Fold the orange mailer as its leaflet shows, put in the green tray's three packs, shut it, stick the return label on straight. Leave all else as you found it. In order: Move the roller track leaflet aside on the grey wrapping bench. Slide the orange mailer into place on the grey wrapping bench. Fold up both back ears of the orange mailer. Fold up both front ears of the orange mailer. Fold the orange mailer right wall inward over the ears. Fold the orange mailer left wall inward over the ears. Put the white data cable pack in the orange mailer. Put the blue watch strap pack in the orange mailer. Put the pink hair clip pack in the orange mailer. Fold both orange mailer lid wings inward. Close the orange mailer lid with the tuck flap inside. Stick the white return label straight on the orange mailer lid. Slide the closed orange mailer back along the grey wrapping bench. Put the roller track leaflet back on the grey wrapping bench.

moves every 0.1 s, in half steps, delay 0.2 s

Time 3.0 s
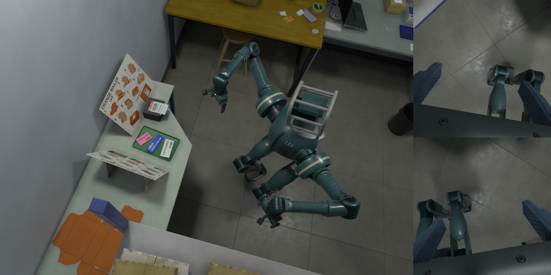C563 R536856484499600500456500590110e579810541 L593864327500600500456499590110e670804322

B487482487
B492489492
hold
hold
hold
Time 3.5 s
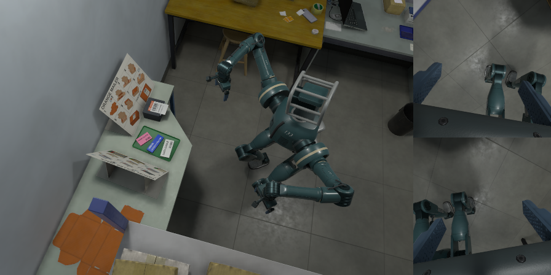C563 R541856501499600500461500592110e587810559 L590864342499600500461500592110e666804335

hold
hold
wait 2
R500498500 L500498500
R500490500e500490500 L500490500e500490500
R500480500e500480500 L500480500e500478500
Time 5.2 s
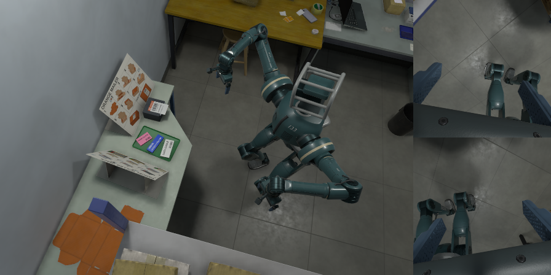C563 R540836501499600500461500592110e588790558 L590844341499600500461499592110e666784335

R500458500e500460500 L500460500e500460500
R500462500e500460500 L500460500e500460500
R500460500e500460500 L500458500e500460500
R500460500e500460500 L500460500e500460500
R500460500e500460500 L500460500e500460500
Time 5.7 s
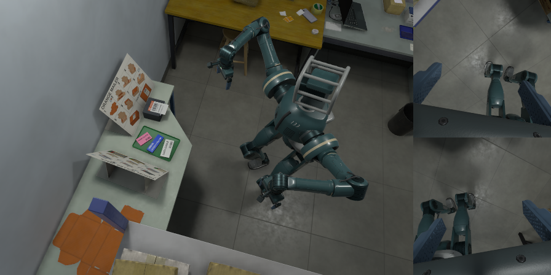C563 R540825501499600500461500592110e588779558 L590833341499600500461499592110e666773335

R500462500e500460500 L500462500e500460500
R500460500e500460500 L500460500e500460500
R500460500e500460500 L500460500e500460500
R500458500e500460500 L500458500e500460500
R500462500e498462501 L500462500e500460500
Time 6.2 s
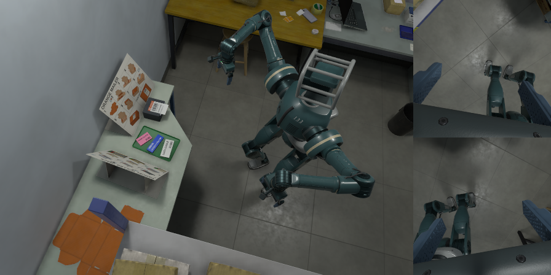C563 R540815501499600500461500592110e588770558 L590823341499600500461499592110e666764335

R500462500e500460500 L500462500e500460500
R500462500e500460500 L500460500e500460500
R500460500e500460500 L500460500e500460500
R500462500e498462501 L500464500e499462498
R500470500e497464503 L500472500e499462496
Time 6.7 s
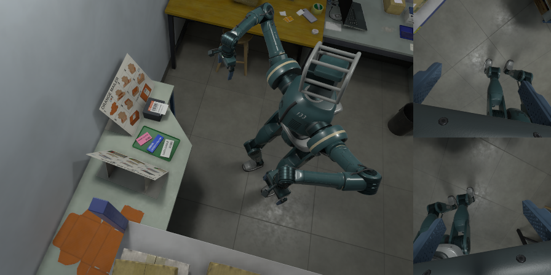C563 R540804501499600500461500592110e588759559 L590812341499600500461499592110e666753335

R500482500e499474503 L500482500e499474498
L500492500
hold
hold
hold
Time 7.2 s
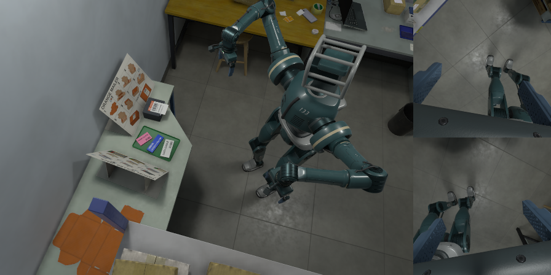C563 R540798501500600500461500592110e587751559 L590806341500600500461499592110e666745335

R500498500
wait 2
L498500501503496503500
L496502500509490507500
L493506498513486510500
L489508500518482514500e522516489
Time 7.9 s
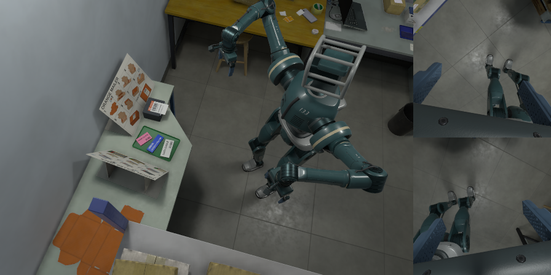C563 R540798501499600500461500592110e588751559 L590806341498600502459497591110e667746334

L485506501524476518500e525520488
L483506500528470522500e530528484
L478506498533464524500e533538481
L473504496540460525500e534546478
L467500493547454527500e537552479
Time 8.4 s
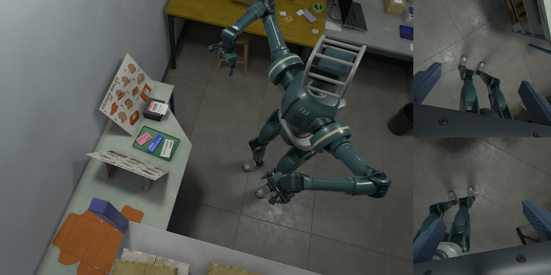C563 R540798501499600500461500592110e587751559 L587807341482597518444475579110e672751331

L464496490551450527500e537560479
L460492485558448527500e537570479
L457490478564444527500e533576481
L454492469570442526500e532584483
L453492462578442524500e525592486
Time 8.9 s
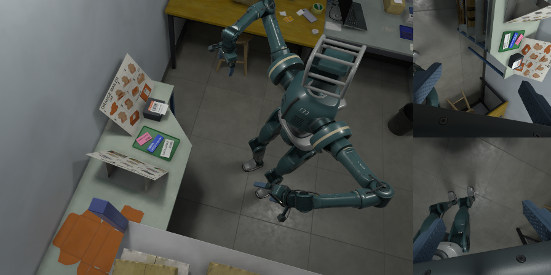C563 R540798501499600500461500592110e587751559 L578806338446573542431433528110e682766325

L454498453585442521500e520600490
L456504446589442519500
L455518444594444515500
L453534445601446512500
L451548450606450508500
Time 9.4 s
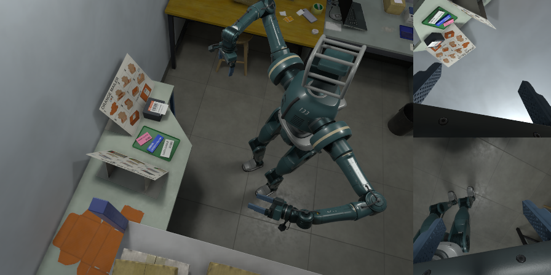C563 R540798501499600500461500592110e587751559 L566805326411524538456434439110e688792322

L449570457613454504500
L445588470620456499500
L442606488626460494500
L437620509633462489500
L438622528634464487500e432580535
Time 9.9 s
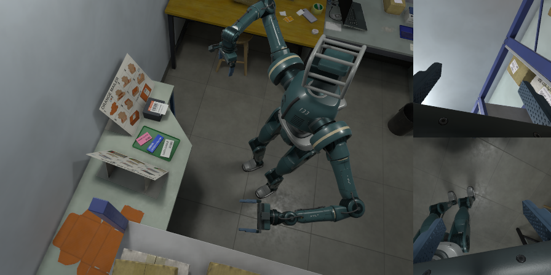C563 R540798501499600500461500592110e587751559 L553822314400497500499526403110e682822326

L443616546626466488500e433566537
L450608560617468487500e433554537
L455600571610468485500e433546537
L457588579602466482500e430538540
L461576582593464481500e427532543
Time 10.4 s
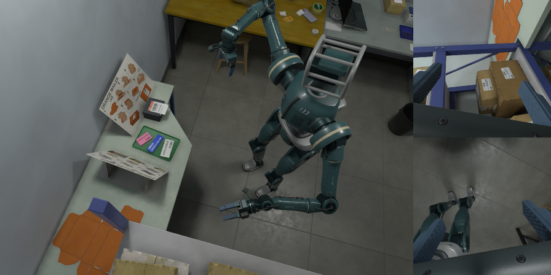C563 R540798501499600500461500592110e587751559 L537854322406523477525597494110e663843336

L461564582587462481500e426526546
L461552577578458481500e423524549
L465538569567458480500e422518554
L468526555555460481500e428512553
L472516543545462483500e435504553
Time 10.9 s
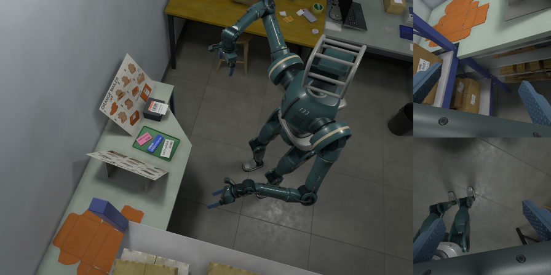C563 R540798501499600500461500592110e587751559 L525874344420557481523559577110e643852348

L475512535537466484500e441502553
L482508531530468484500e449498550
L486508529527472485500e453496546
L489508528523476487500e460496541
L491508527519480488500e465494537
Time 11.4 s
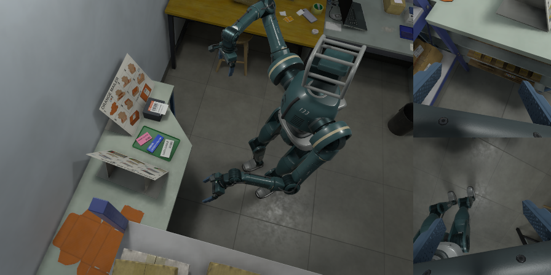C563 R540798501499600500461500592110e587751559 L517879357438577484495517598110e623853364

L495506526517484489500e472494532
L498504522513486491500e478494526
L498504518510490492500e482494520
L499502513506494493500
L499502509503496497500
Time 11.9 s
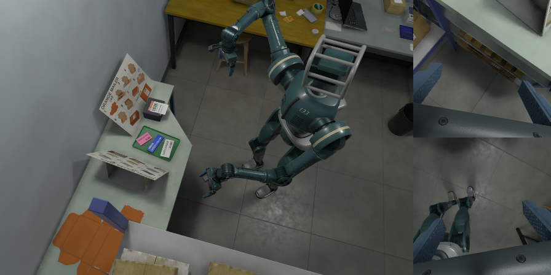C563 R540798501499600500461500592110e587751559 L516881364448585488481503598110e617852371

L500500504
hold
L500500500
hold
hold
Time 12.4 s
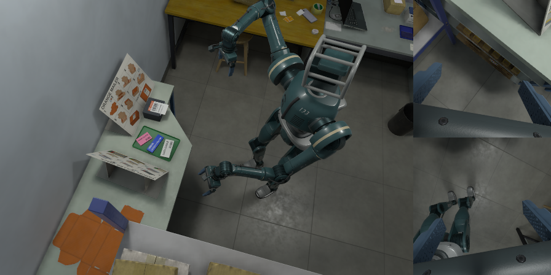C563 R540798501499600500461500592110e587751559 L516881366451587489478500597110e615851374

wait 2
R499500503498502501500
R496502506496506500500
R492504512493510498500
R489506517492516497500
R488510520490520497500
R485512523486524497500
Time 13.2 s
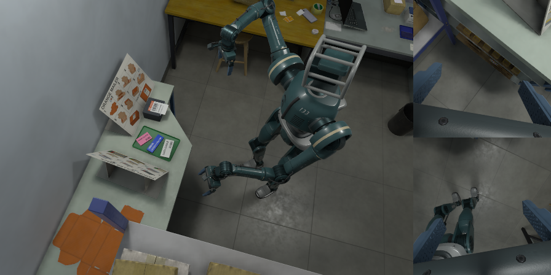C563 R539798503500600496466504594110e588753561 L516881366451587489478500597110e615851373

R484518525483526496500
R482524524482528492500
R481528522480532488500
R479536519480534486500
R477544513477532485500
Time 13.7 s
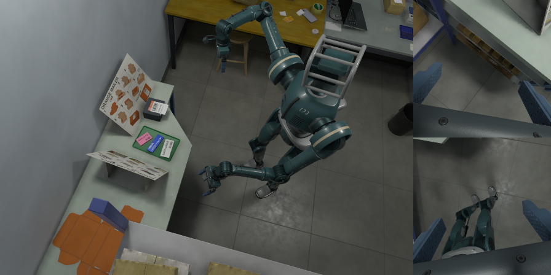C563 R535803509503598481490519598110e588765567 L516881366451586489478500597110e615851373

R476550505478532481500e484584513
R476556492479530478500e474588504
R476562477479528474500e468592495
R477564462481524473500e460588485
R479566446484522470500e455584472
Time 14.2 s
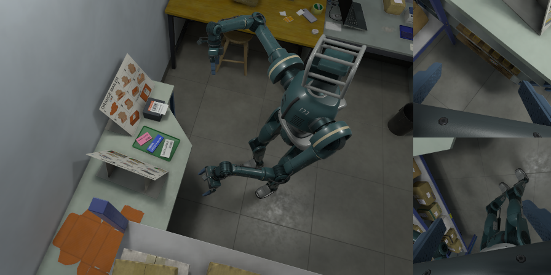C563 R528818508513589457528539588110e582791570 L516881366451586489478500597110e615851373

R481562428488516468500e446580459
R483560412491512467500e439570447
R488552395497508469500e434562433
R494544384502504471500e431552422
R502538373507498474500e429540410
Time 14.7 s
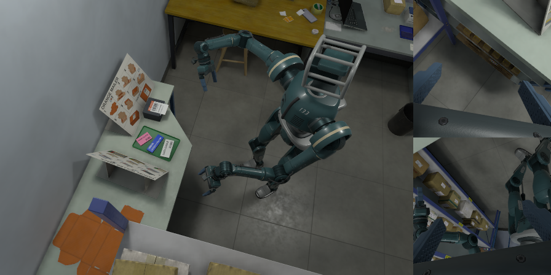C563 R524833490529579446550536579110e571808561 L516881366451587488478500597110e615851373

R509528368515496477500e430522403
R517520365521494481500e434508395
R522512367524492489500e438492389
R521512376527490498500e449482389
R513516388527486509500e457470388
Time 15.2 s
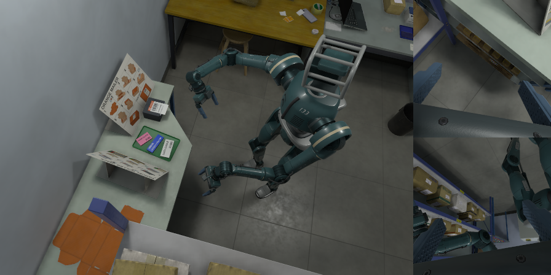C563 R526842455548577457553514584110e552817535 L516881366451587488478500597110e615851373

R494526402525480520500e465460387
R472536416522474530500e476458389
R454536432521468537500e486454392
R443530447522466541500e497456398
R442518460525466542500e504454404
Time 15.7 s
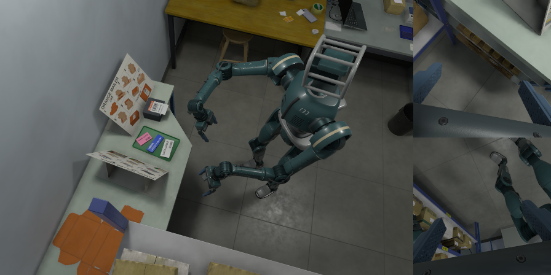C563 R525848428539591486536499593110e541809504 L516881366451587488478500597110e615851373

R449508473530470540500e510456410
R458498486535476536500e516460419
R469490493538484532500e521462426
R478482498538492531500e524466435
R485476499535496529500e524476446
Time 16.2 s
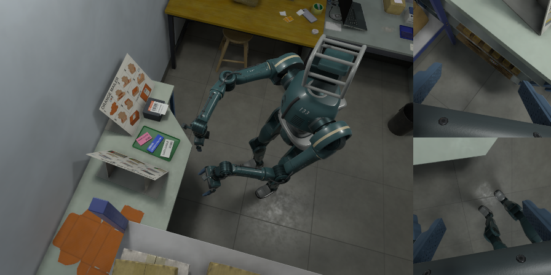C563 R511850419500597524513476596110e544794473 L516881366451587488478500597110e615851374

R487470501532498528500e525478448
R489468500527500526500e523480455
R491468499522500524500e519484467
R493472498519500521500e519486471
R496478500515502516500
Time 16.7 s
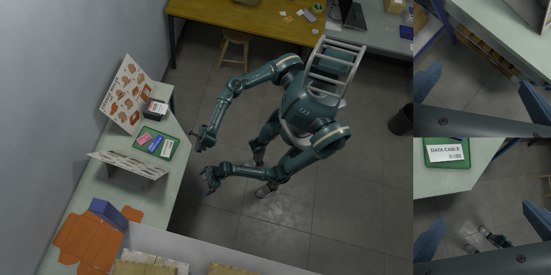C563 R507843419478585548519456588110e550789462 L516881366451587489478500597110e615851373

R496480500509502512500
R497488499505500507500
R499496498503500503500
hold
hold
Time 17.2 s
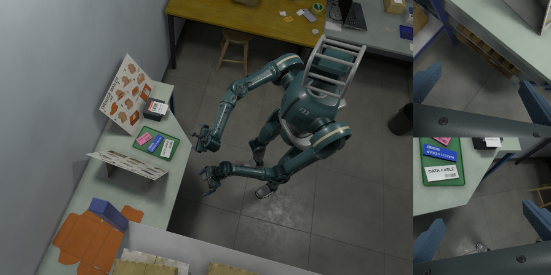C563 R506838419468577556526450583110e553787456 L516881366451586489478500597110e615851373

hold
B501500500
B506501500
B515502499
B525503498
B533503498
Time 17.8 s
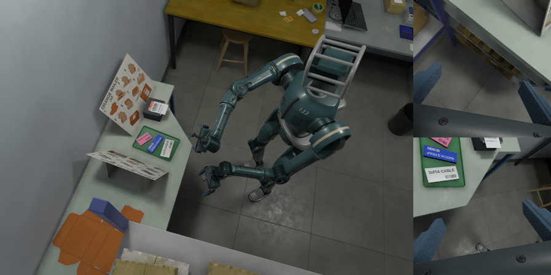C563 R505837418468576556526450583110e553787456 L514881365451586488478500597110e614851373

B541504497
B549505497
B555506496
R497502499 B560506496
B564507496
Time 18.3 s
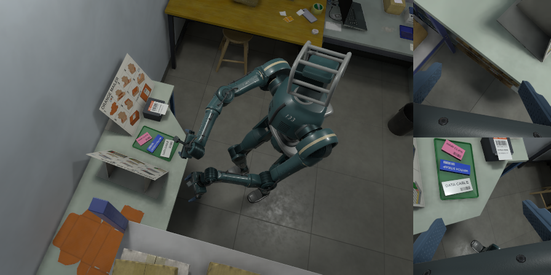C563 R485837409469576556527450582110e536787447 L494881356451586489479500598110e597851364

B567507495
B568507495
B568507495
B567507496
B565507496
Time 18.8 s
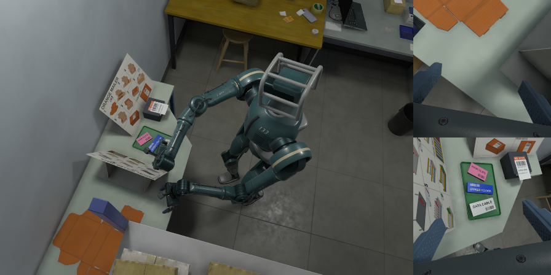C563 R449838393470576557528450582110e498787429 L458881340451587490481500598110e557851344

B561506496
B556506496
B551505496
B544505497
B536504498
